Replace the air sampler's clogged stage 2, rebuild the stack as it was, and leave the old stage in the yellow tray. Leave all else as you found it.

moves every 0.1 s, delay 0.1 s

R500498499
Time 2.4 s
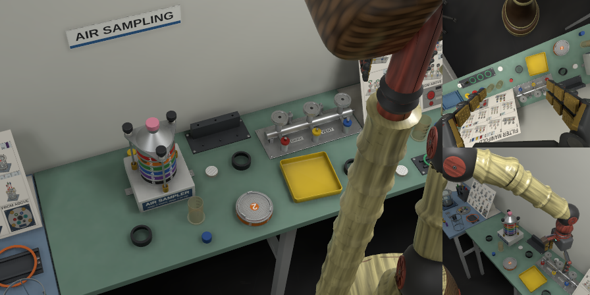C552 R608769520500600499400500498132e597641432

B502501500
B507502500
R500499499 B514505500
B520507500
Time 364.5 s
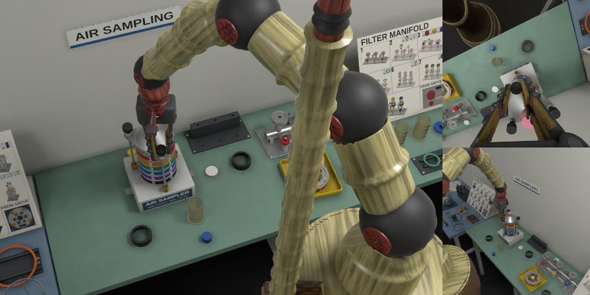C552 R461810496501600501401500511026e513662446

R501498498500554501500
R501498498500553501500
R501498498500553501500
R501498498500553501500
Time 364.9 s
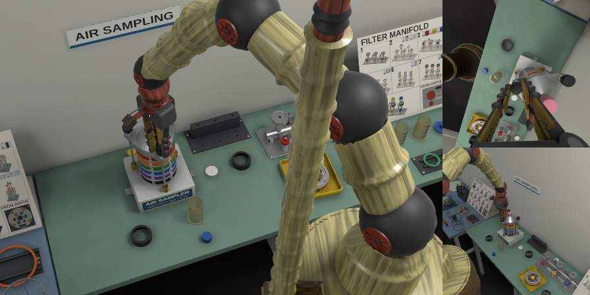C552 R461811496501600500436500577026e513662446

R501498498500554501500
R501498498500554501500
R501498498500554501500
R501498498500550501510
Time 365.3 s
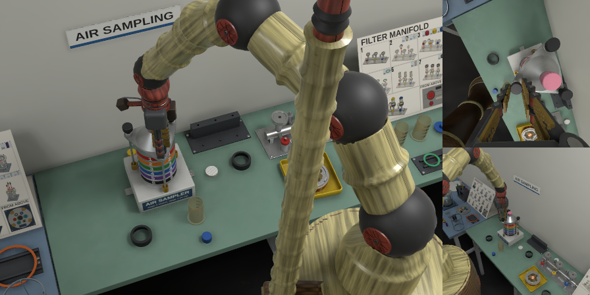C552 R461811496501600500507500600026e513663446

R501498499500532501508
R501498499500513500500
hold
hold
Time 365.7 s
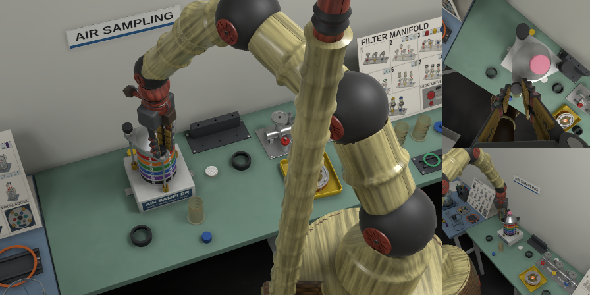C552 R461811496500600500552500585026e513663446

hold
hold
hold
hold
hold
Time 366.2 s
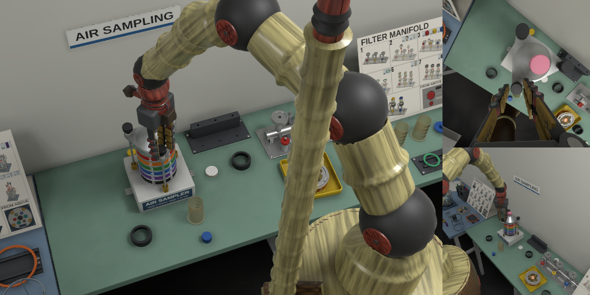C552 R461811496500600500552500585034e513663446

R501498498500478500500
R501498498500456500500
R501498499500447500500
R502498499500446500500
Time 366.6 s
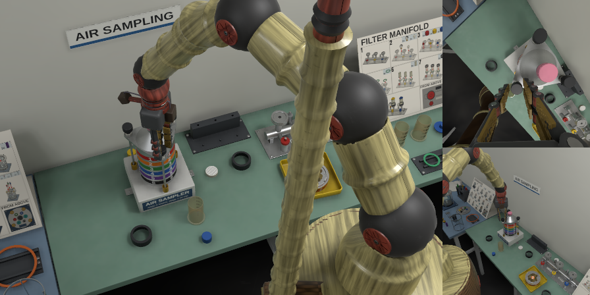C552 R461811496500600500515500599034e513663446

R502498499500446500500
R501498499500446500500
R501498499500446500500
R501498498500446500500
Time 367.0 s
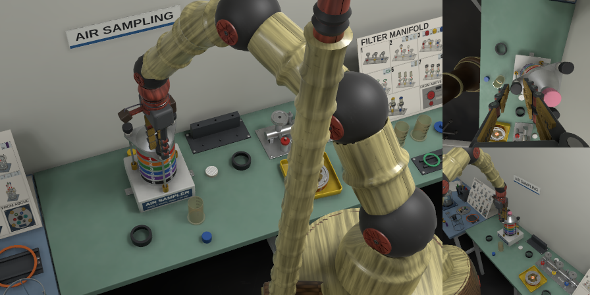C552 R461811496500600500442500581034e513663446

R501498498500446500500
R501498499500446500500
R502498499500446500500
R502498499500446500500
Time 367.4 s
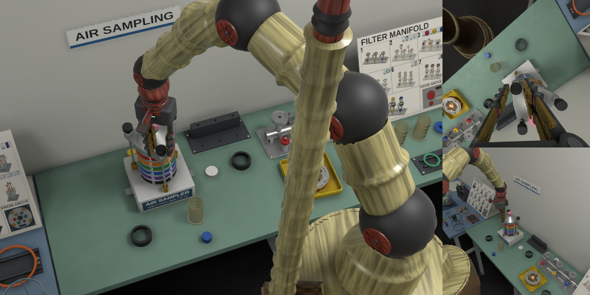C552 R461811496500600500401500517034e513663446

R501498499501446500500
R501498499501446500500
R501498498500446500500
R501498499500446500500
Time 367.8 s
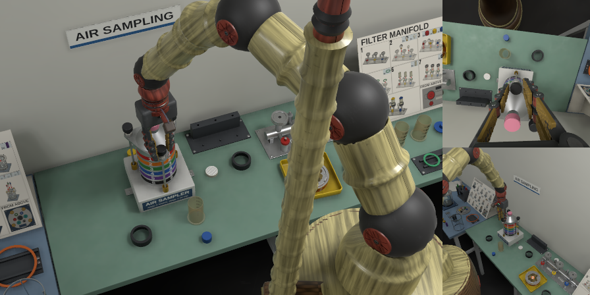C552 R461811496500600500418500443034e513663446

R501498499500446500500
R502498499500445500500
R502498499500445500500
R501498499501446500500
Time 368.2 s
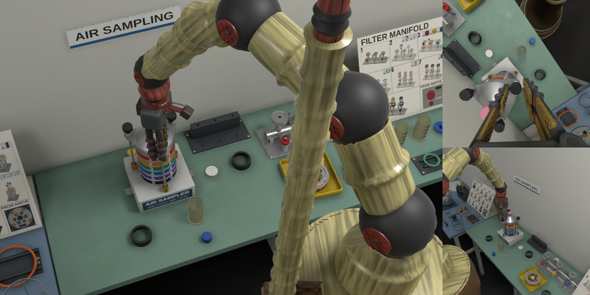C552 R461811496500600500483500402034e513663446

R501498499501446500500
R501498498500446500500
R501498499500446500500
R501498499501446500500
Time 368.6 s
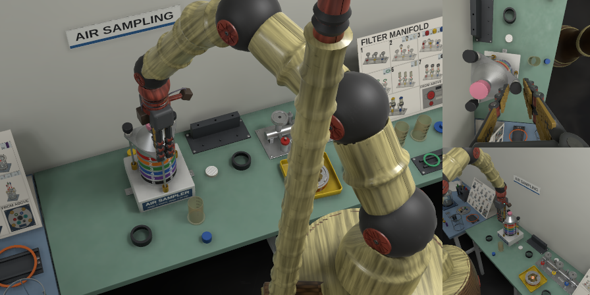C552 R461811496500600500557500418034e513663446

R501498499501446500500
R501498498500446500500
R501498499500446500500
R501498499500446500500
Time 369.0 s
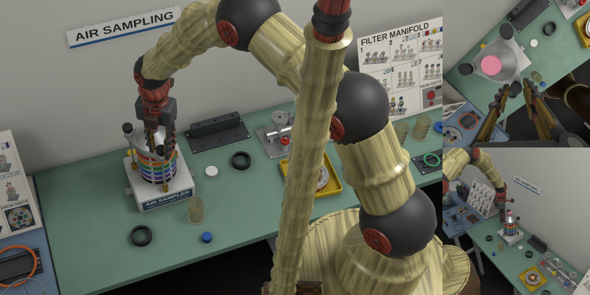C552 R461811496500600500598500481034e513663446

R501498499501446500500
R501498499501449500500
R502498499500467500500
hold
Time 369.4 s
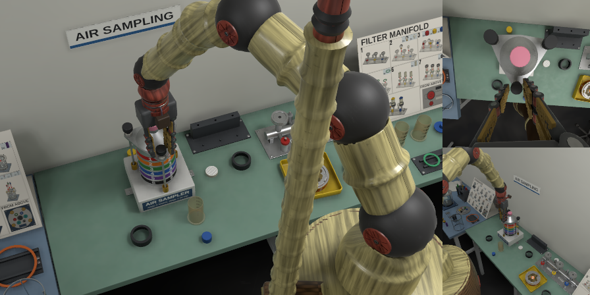C552 R461811496500600500585500552034e513663446

hold
R501498499500500500484
hold
Re492498506
Re493498506
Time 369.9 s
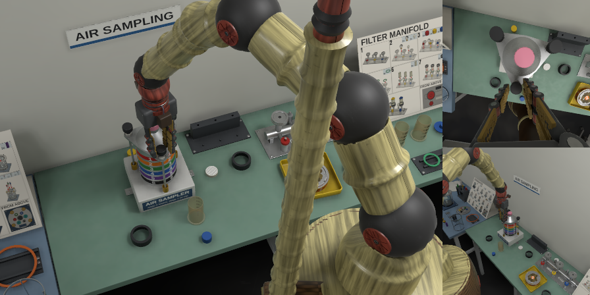C552 R461810496500600500583500556034e513663446

Re494499506
hold
Re495501504
Re495501504
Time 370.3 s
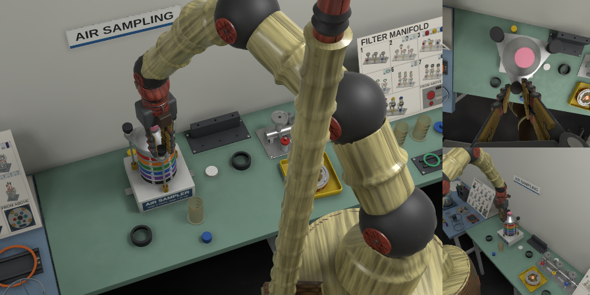C552 R461811496500600500583500556027e513662447

R501498498500504500500
R501498498500523500500
R501498498500544501500
R501498499500556501500
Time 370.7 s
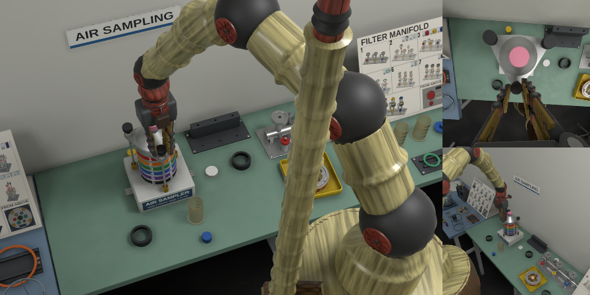C552 R461811496500600500596500527026e513662446

R501498499500558500490
R501498499500558501500
R501498498500558501500
R502498498500558501500
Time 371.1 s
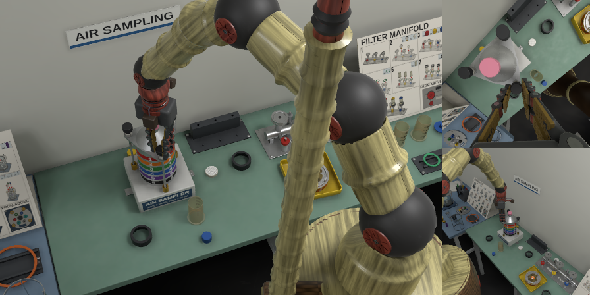C552 R461811496500600500590500456026e513662446

R502498498500558501500
R502498498500558501500
R502498498500558501500
R502498498500558501500
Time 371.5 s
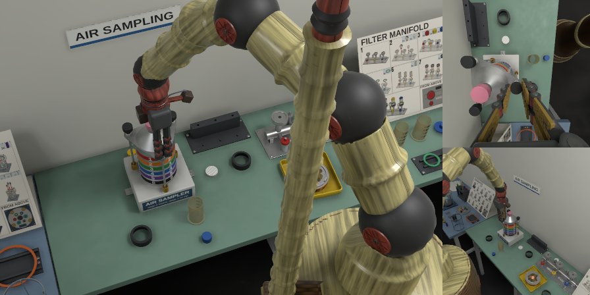C552 R461811496501600500528500404026e513662446

R502498498500558501500
R501498498500558501500
R501498498500558501500
R501498498500558501500
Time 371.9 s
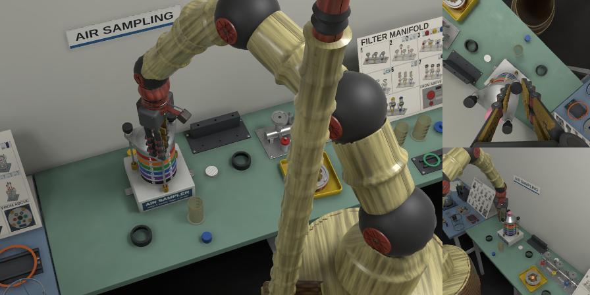C552 R461811496500600500448501415026e513662446

R501498498500558501500
R501498498500558501500
R501498498500558501500
R501498498500558501500
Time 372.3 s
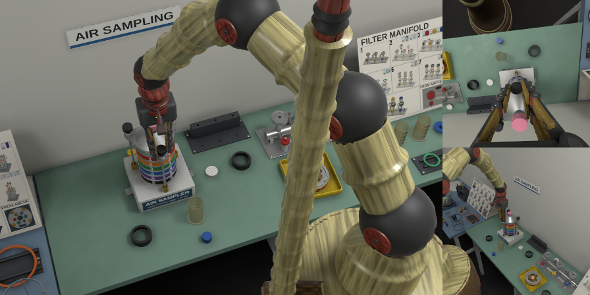C552 R461811496501600501402501482026e513662446

R501499498500558501500
R501499498500558501500
R501499498500558501500
R501499498500558501500
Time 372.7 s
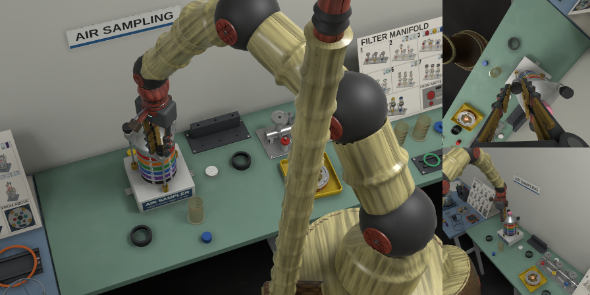C552 R461811496501600500420501560026e513663446

R501499498500558501500
R501499498500558501500
R501499498500558501500
R501499498501558501500
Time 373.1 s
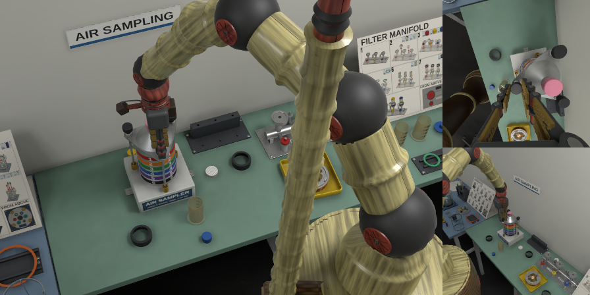C552 R461811496501600500491500600026e513663446

R501499498501554501500
R501499498501535501500
hold
R501499499500502500500
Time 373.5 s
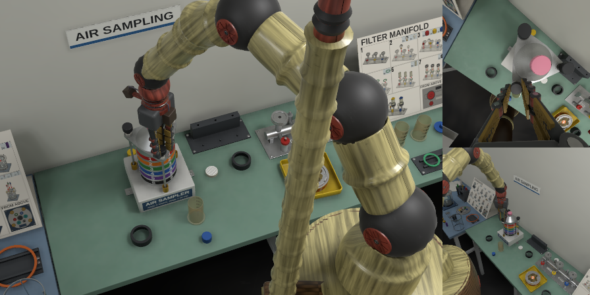C552 R461811496500600500551500586026e513663446

hold
Re494500506
hold
hold
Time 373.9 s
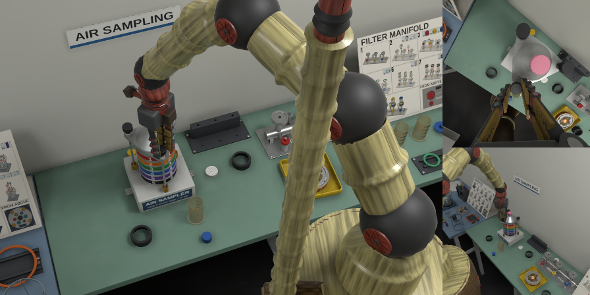C552 R461811496500600500551500586026e513662447

hold
R501499498500500500510
R501499498500500500508
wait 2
R501498499
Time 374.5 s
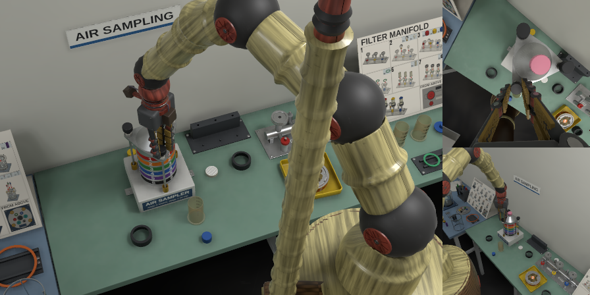C552 R461811496500600500551500586030e512662447

hold
hold
hold
R501498499500477500500
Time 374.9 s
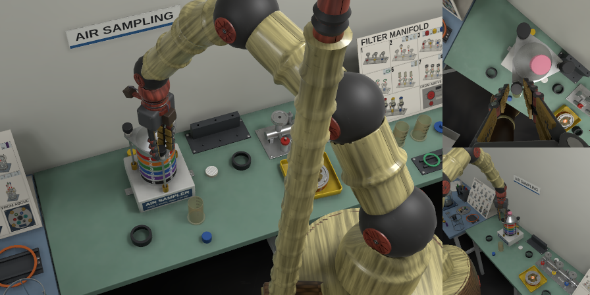C552 R461811496500600500551500586034e513662447

R501498499500454500500
R501498499501443500500
R502498499501442500500
R502497499500442500500
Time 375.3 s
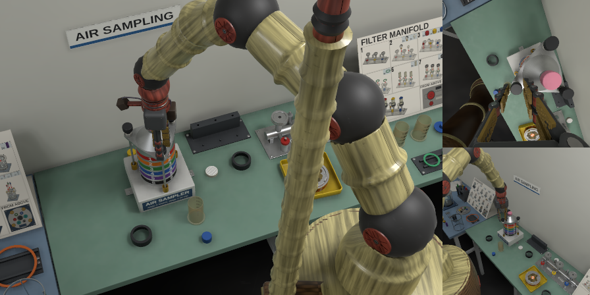C552 R461811496500600500491500600034e513662447

R501497499500442500500
R501497499500442500500
R501498499500442500500
R501498499500442500500
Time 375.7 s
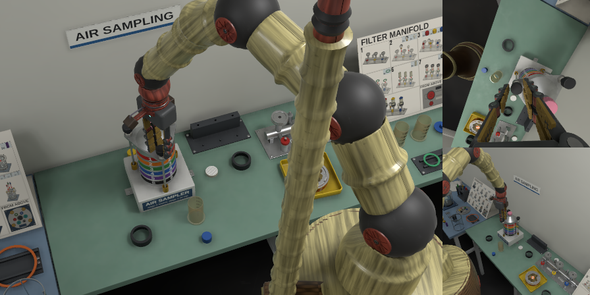C552 R461811496500600500420500560034e513662447

R501498499501442500500
R501498499501442500500
R501498499500443500500
R501498499500443500500
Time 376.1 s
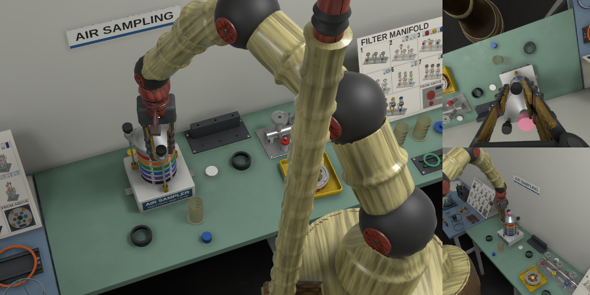C552 R461811496500600500402500481034e513662446

R501498499500442500500
R501498499501442500500
R502498499501442500500
R502498499501442500500
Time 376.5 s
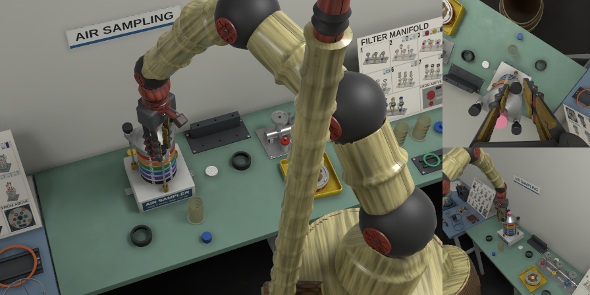C552 R461811496500600500448500415034e513662447

R501497499500442500500
R501498499500442499500
R501498499501442500500
R501498498501442500500
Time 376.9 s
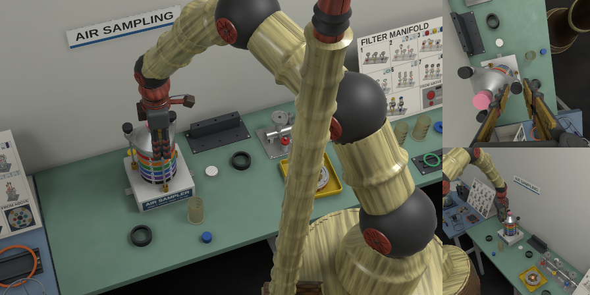C552 R461811496500600500528500404034e513662447

R501497499500443500500
R502498499500443500500
R502499499500442500500
R501498499501442500500
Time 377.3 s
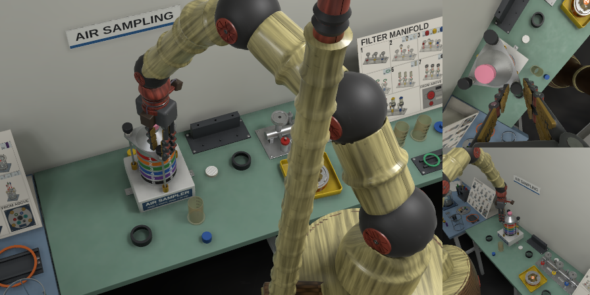C552 R461811496500600500590500456034e513662447

R501498499501442500500
R501498498501442500500
R502498498500446500500
R501498499500466500500
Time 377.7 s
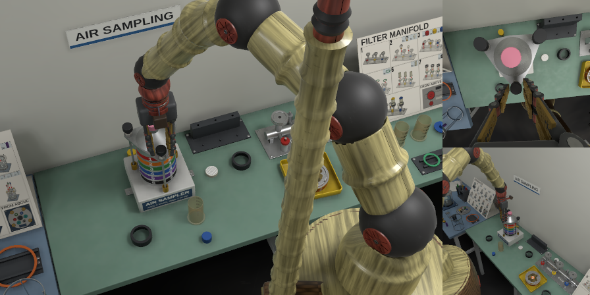C552 R461811496500600500593500537034e513662446

R501498500500487500500
hold
R501498499500500500484
hold
hold
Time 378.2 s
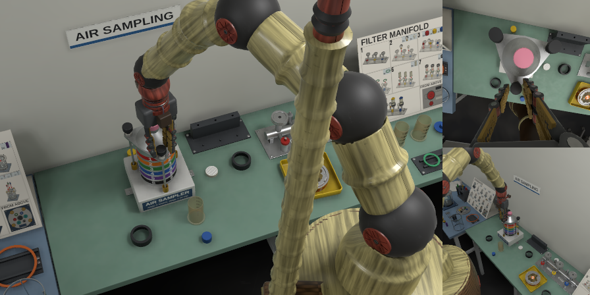C552 R461811496500600500583500555034e513663447

Re495500505
hold
hold
R502498499
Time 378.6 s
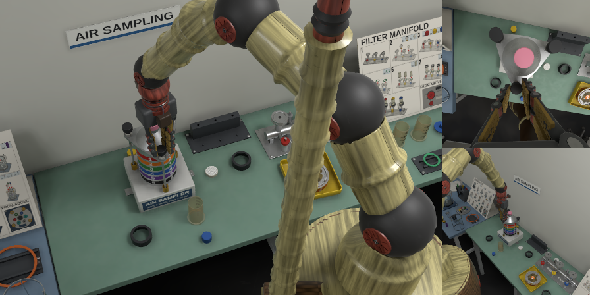C552 R461811496500600500583500555027e513662447

hold
hold
hold
R502498499500504500500
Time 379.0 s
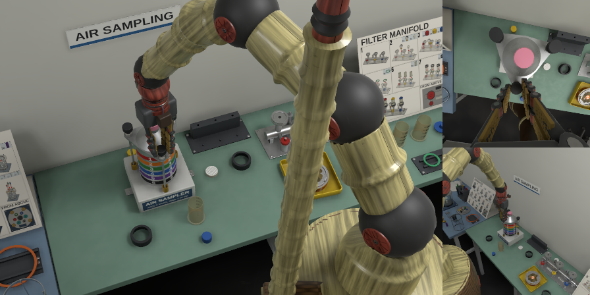C552 R461811496500600500583500555026e513662447

R502498499500523500500
R502498499500544500500
R502498499500556500500
R502498499500558500500
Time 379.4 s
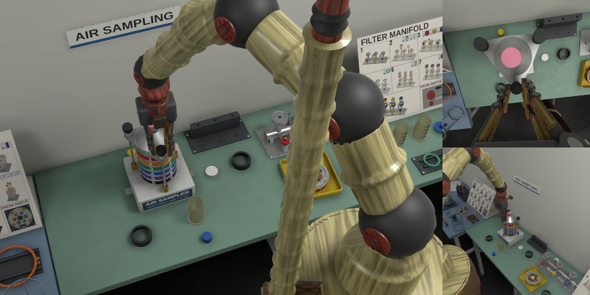C552 R461811496500600500600500506026e513662447

R502498499500558500500
R502498499500559500500
R502498499500559501500
R501498499500559501500
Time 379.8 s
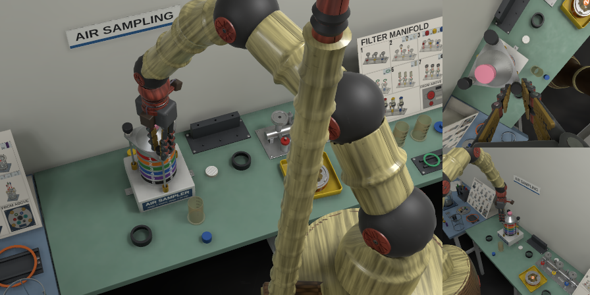C552 R461811496500600500579500438026e513662447

R501498499500558501500
R501498499500558500500
R501498499500558500500
R501498499500558501500
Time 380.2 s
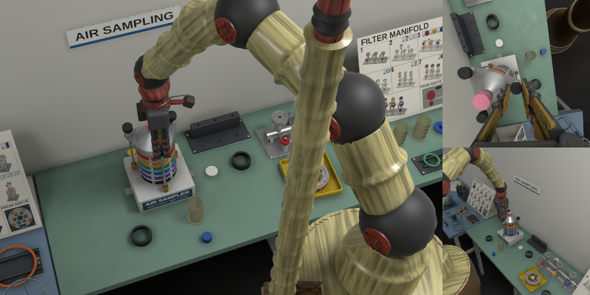C552 R461811496500600500507500400026e513662447

R501498499500558501500
R501498499500558501500
R501498499500558501500
R501498499500558501500
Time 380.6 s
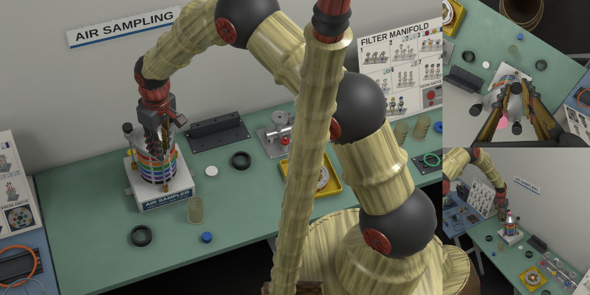C552 R461811496500600500424500436026e513662447

R501498499500558501500
R501498499500558501500
R501498500500558501500
R501498500500558501500
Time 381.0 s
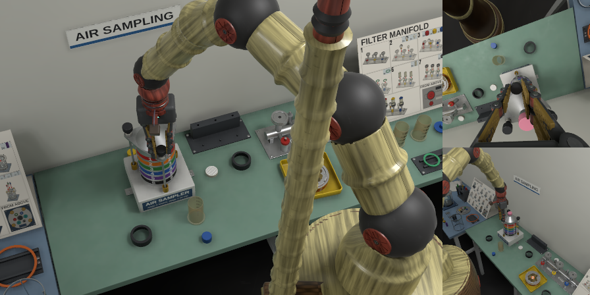C552 R461811496501600500400501503026e513662447

R501498500500558501500
R501498500500558501500
R501498500500558501500
R502498500501558501500
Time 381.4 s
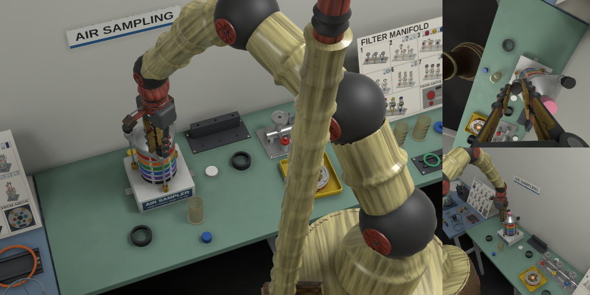C552 R461811496500600500443501582026e513663447

R502498499501558501500
R502498499500558500500
R502498499500558500500
R502498499501554500510
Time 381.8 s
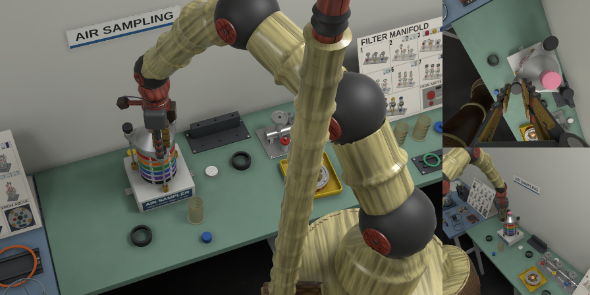C552 R461811496500600500513500599026e513663447

R502498499500535500508
R502498499500514500500
hold
hold
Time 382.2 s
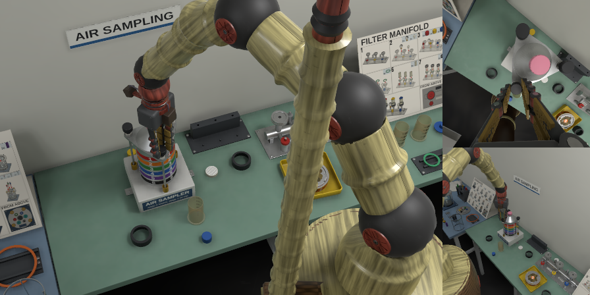C552 R461811496500600500552500585027e513663447

hold
hold
hold
hold
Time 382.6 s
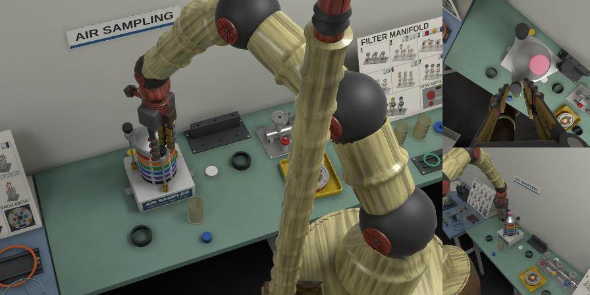C552 R461811496500600500552500586034e513662447

R501498499500477500500
R501498499500454500500
R501498499501443500500
R501498499501442500500
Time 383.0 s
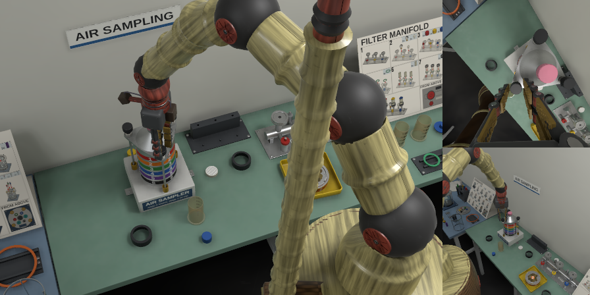C552 R461811496500600500513500599034e513663447

R501498499500442500500
R502499499500442500500
R502499499500442500500
R501498498500442500500
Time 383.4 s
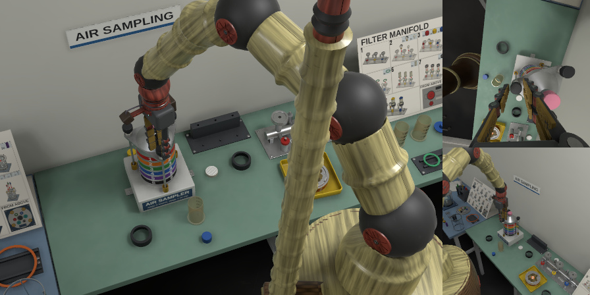C552 R461811496500600500435500576034e513663447

R501497499500442500500
R501498499501442500500
R501498499501442500500
R501498498500442500500
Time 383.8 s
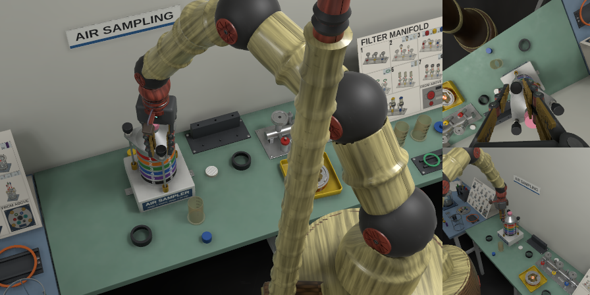C552 R461811496500600500400500502034e513663447

R501498499500442500500
R501498499501442500500
R501498499501442500500
R501498499501443500500
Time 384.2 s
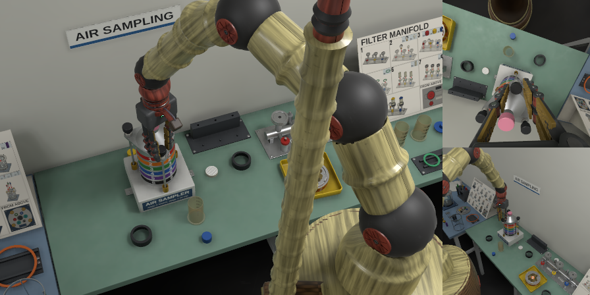C552 R461811496500600500431500427034e513663446

R501498499500443499500
R501498499500442499500
R501498499500442500500
R501498498500442500500
